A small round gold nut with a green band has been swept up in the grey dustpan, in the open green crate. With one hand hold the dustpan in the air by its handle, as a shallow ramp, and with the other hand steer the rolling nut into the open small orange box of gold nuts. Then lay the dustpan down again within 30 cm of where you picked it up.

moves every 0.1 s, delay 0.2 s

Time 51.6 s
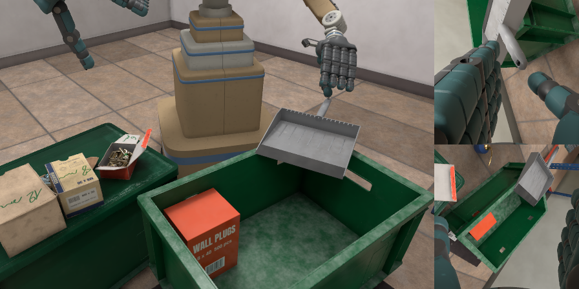C533 R440548442566574514574433509157t500404680i543593684m514593684r486593684l457593684e375516511 L595605505488551415483583553037t500543680i543480697m514480697r486480697l457480697e584546638

L497495492512487503500
L497496490512486503500
L496496488513486503500
L495497488513487503500
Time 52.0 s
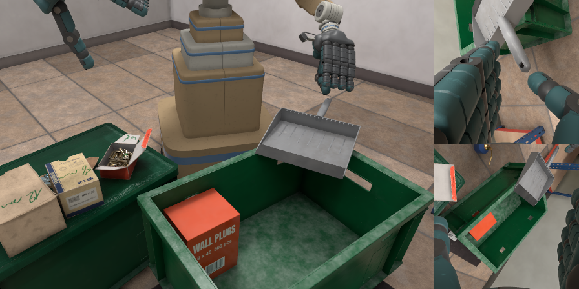C533 R440548442566574514574433509157t500404680i543593684m514593684r486593684l457593684e375516511 L593603502500565424469572562037t500543680i543480697m514480697r486480697l457480697e576552632

L494498487513487503500
L494500487513487503500
L493499487513487503500
L493498487513487503500
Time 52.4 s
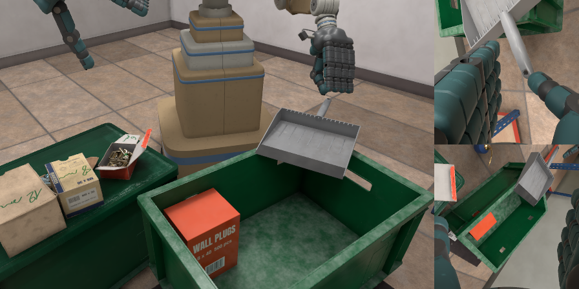C533 R440548442566574514574433509157t500404680i543593684m514593684r486593684l457593684e375516511 L591603497510578439452558566037t500543680i543480697m514480697r486480697l457480697e566562615

L493498486512487504500
L494499486512487504500
L494499486513487503500
L493499486513487503500
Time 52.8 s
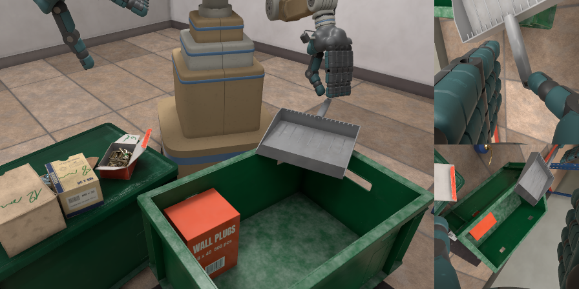C533 R440548442566574514574433509157t500404680i543593684m514593684r486593684l457593684e375516511 L588603491516589457436543564037t500543680i543480697m514480697r486480697l457480697e560567595

L493499486513487503500
L494499487513488503500
L495498488512488503500
L496498489510490503500
